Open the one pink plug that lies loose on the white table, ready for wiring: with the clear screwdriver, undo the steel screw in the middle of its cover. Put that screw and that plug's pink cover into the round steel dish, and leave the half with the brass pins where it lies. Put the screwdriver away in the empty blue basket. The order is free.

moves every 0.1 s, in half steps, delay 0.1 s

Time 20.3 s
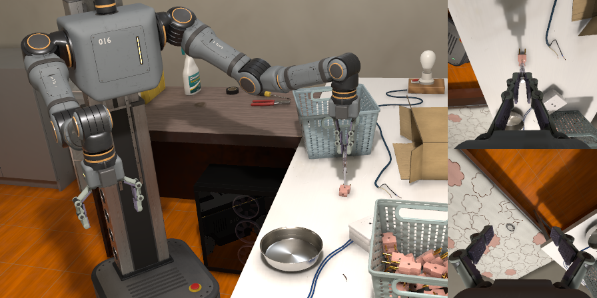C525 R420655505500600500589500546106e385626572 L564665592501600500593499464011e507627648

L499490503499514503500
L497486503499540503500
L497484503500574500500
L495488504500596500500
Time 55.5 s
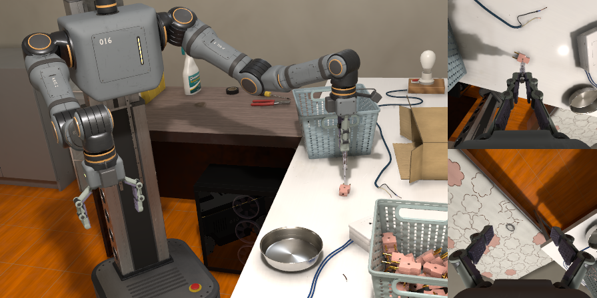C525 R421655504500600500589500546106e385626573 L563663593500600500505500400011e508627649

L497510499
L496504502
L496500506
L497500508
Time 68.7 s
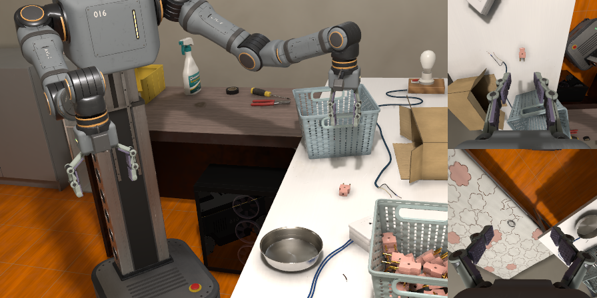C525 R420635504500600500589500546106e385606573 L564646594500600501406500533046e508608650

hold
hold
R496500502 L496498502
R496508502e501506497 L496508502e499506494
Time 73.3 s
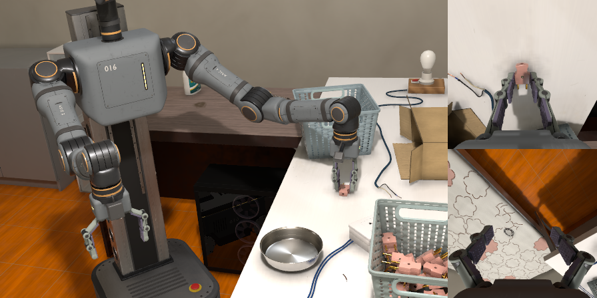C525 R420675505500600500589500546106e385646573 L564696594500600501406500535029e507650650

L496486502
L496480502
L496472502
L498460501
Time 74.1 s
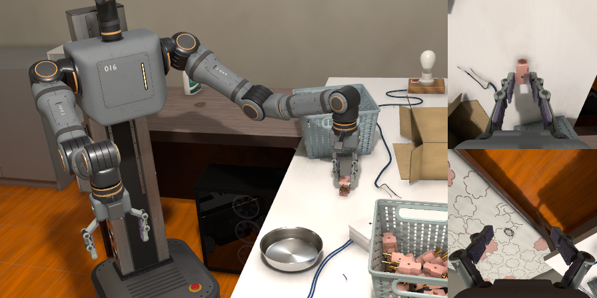C525 R420675505500600500589500546106e385646573 L565688594500600500406500535030e508649650

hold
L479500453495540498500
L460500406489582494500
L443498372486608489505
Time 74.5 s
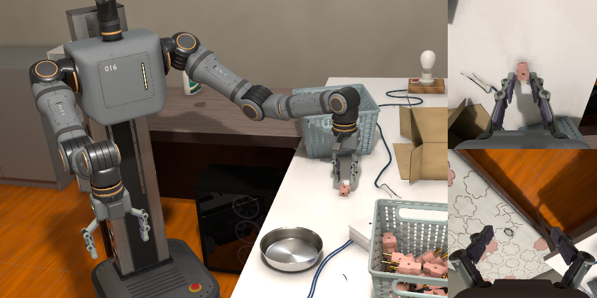C525 R421675505500600500589500546106e385646573 L562689587501600497416502555023e505648646

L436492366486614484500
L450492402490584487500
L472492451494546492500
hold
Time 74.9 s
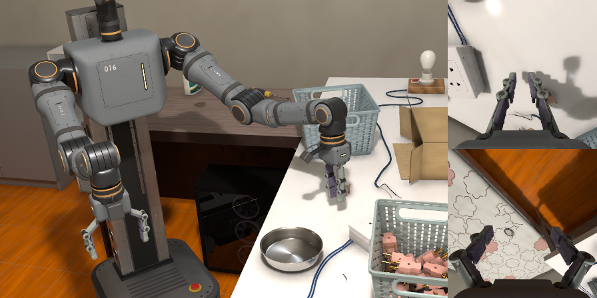C525 R420675504500600500589500546106e385646573 L553688568504599490456511589024e500646637

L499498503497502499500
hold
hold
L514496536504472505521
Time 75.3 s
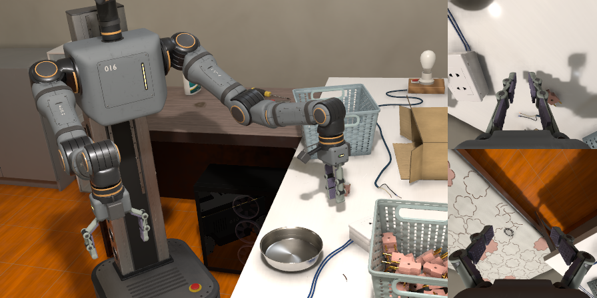C525 R420675505500600500589500546106e385646573 L553688568505599489459512590024e499646636

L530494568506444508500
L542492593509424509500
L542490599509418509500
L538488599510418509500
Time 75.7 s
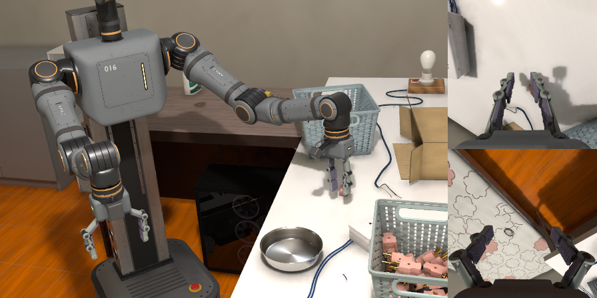C525 R420675505500600500589500546106e385646573 L559687579503600494430507571038e502648641

L533486593510422509500
L520490564507446506500
L508492532
hold
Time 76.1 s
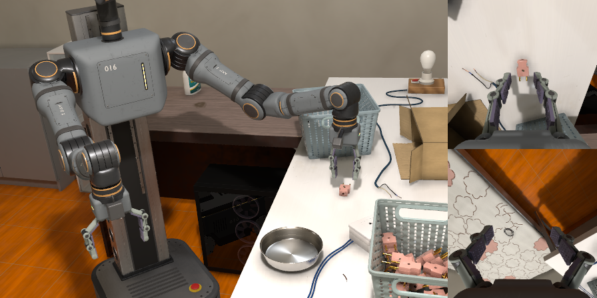C525 R421675505500600500589500546106e385646573 L565686594500600499407500536045e508648650

L496496502
hold
L496500502
L496512502
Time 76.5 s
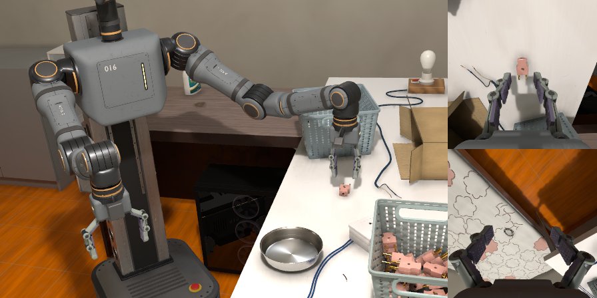C525 R420675504500600500589500546106e385646573 L564686594500600500406500535045e508648650

L496526502500498500500
L498534501
L498534501
L496530502
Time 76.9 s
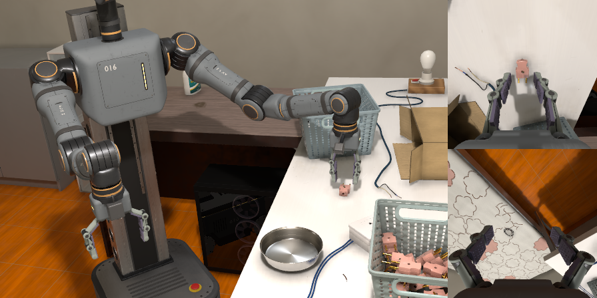C525 R421675505500600500589500546106e385646573 L565691594500600500406500535045e507649650

L496524502
L496516502
L498510501
hold
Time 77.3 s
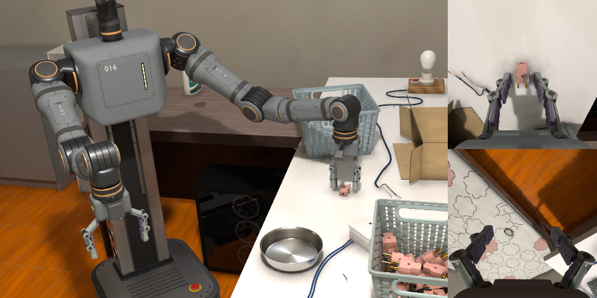C525 R420675505500600500589500546106e385646573 L564696594500600500406500535045e507650651

hold
hold
L497496503500500500478
hold
hold
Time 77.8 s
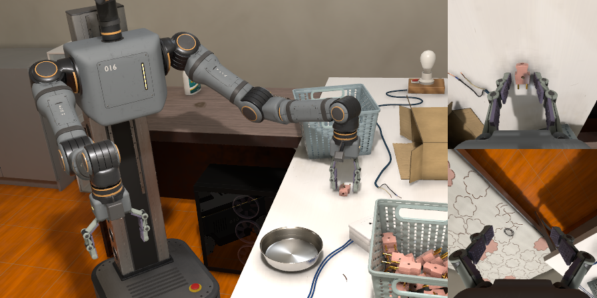C525 R420675505500600500589500546106e385646573 L564696594500600500406500535045e507651651

hold
hold
hold
L498494501499500498492
L498490501
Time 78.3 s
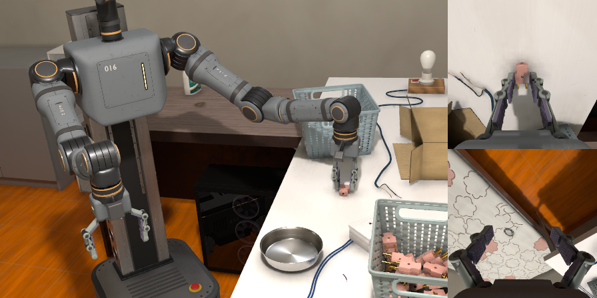C525 R420675505500600500589500546106e385646573 L565696594500600500406500535029e507651651

L496486502
L496482502
L496472502
L498460501
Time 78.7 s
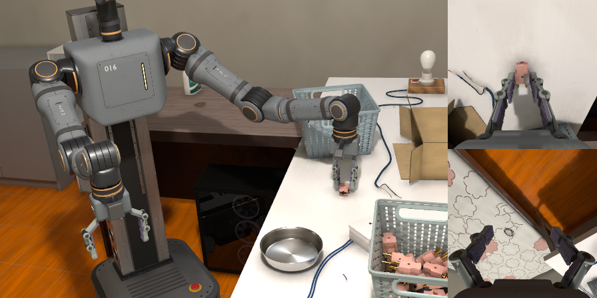C525 R420675505500600500589500546106e385646573 L564694594500600500406500535029e507650651

L498462501
L496476502
L496490502
hold
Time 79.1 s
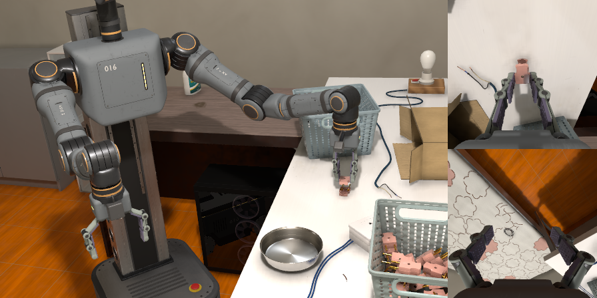C525 R420675505500600500589500546106e385646573 L565688594500600500406500535029e508649651

hold
hold
L479500453495540498500
L460500406490582493500
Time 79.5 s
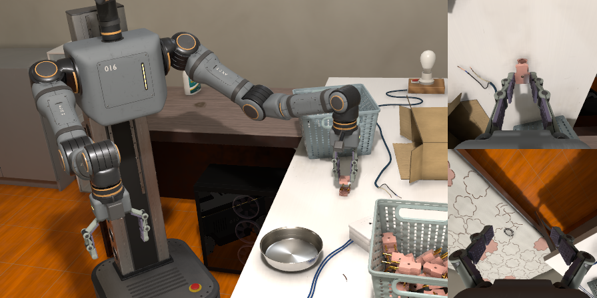C525 R421675505500600500589500546106e385646573 L564688594500600500407500536029e508649651

L442498370486608489500
L436494366486614484500
L432488366487616480500
L426480369488618477500
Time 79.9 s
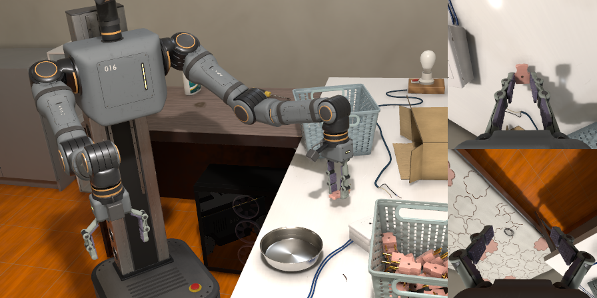C525 R420675504500600500589500546106e385646573 L555689571504600491448510585029e501647639

L420474369489618474500
L416472375490614472500
L421472391492602473500
L429476409493590475500
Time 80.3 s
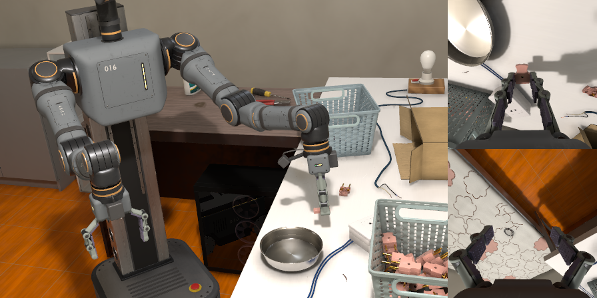C525 R420675504500600500589500546106e385646573 L539684545509597479528518594029e490642625

L434482425494580476500
L433490433496574476500
L431496439500572476500
L429504444502572475500
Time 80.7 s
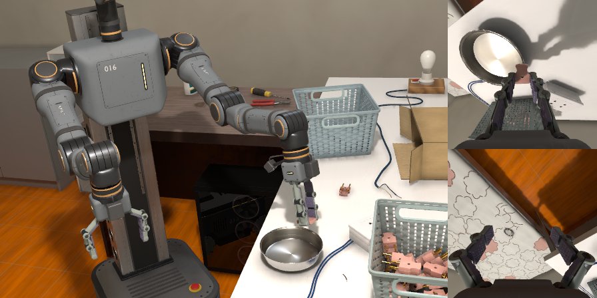C525 R420675504500600500589500546106e385646573 L529682533512595472567513573029e485640621

L433518453501564478500
L444530464500554480500
L465538481501534488500
L483536492
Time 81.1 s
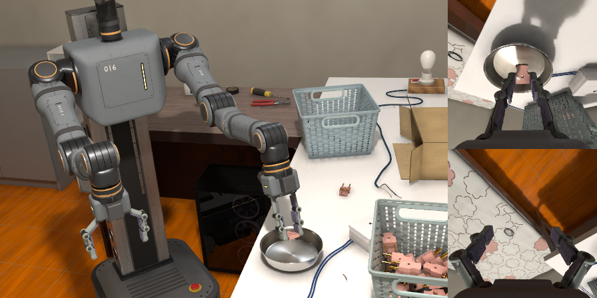C525 R420675504500600500589500546106e385646573 L517687524513594469592500540029e477638617

L495530502499504498500
L498522505
hold
L500502504
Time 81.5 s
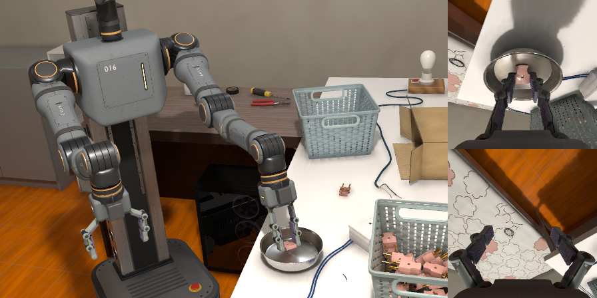C525 R420675504500600500589500546106e385646573 L516692523513594468592500538029e477639617

hold
hold
L498498505
hold
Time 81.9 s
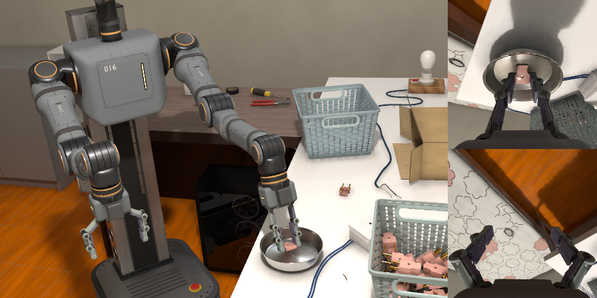C525 R420675504500600500589500546106e385646573 L517692523513594469592500538029e477639617

hold
L498498505500500500515
hold
hold
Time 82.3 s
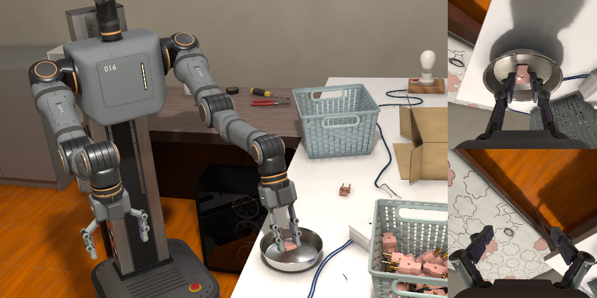C525 R420675504500600500589500546106e385646573 L516692523513594469592500538032e477639617

hold
hold
hold
L499490503
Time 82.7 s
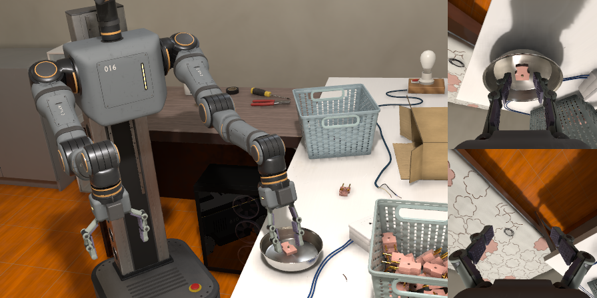C525 R420675504500600500589500546106e385646573 L516692523513594469592500538044e477639617

L499462503
L498426505503500501500
L494396511508500503500
L491382519515500504500
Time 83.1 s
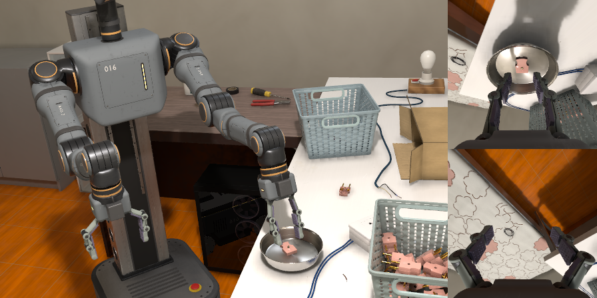C525 R420675504500600500589500546106e385646573 L517682524513595470592500538044e477636616

L488378527520500506500
L486384533523498507500
L488420527518498505500
L493460518
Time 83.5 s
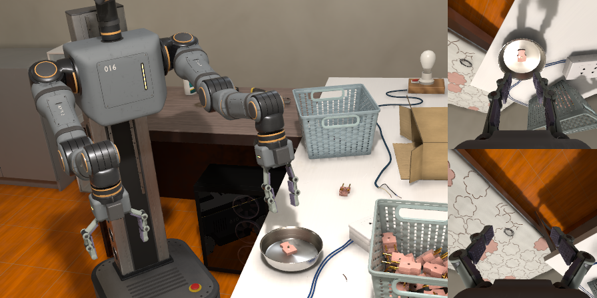C525 R420675504500600500589500546106e385646573 L515664527510598480592499539044e478626613

hold
hold
L498498505
hold
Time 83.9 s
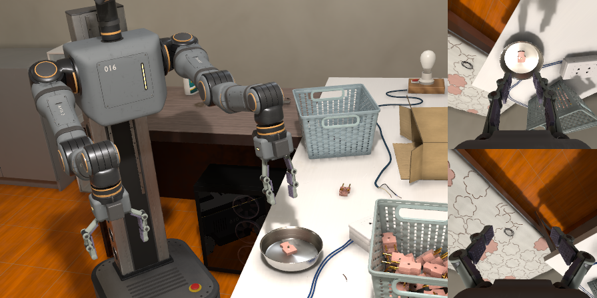C525 R420675504500600500589500546106e385646573 L515661528509598483592498539044e479621612

hold
L497498508
L498498510
hold
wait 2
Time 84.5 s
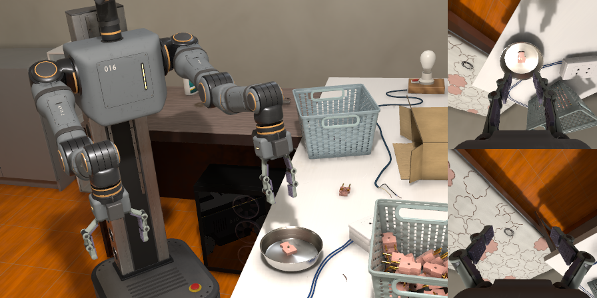C525 R420675504500600500589500546106e385646573 L514661529509598483592498539044e478623612

hold
hold
hold
hold
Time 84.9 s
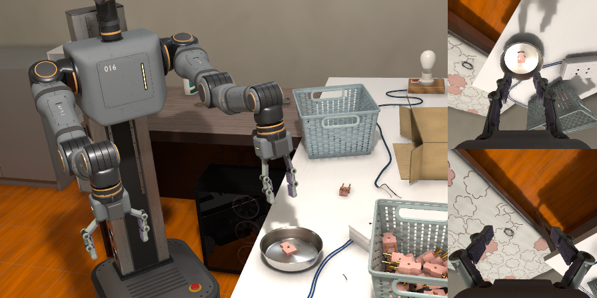C525 R420675504500600500589500546106e385646573 L514661529509598483592498539044e479622612

hold
hold
hold
hold
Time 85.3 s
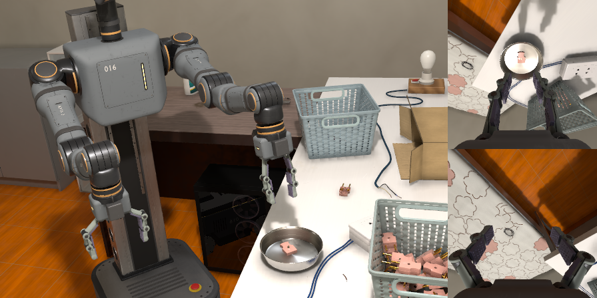C525 R420675504500600500589500546106e385646573 L514661529509598483592498539044e479622612

done
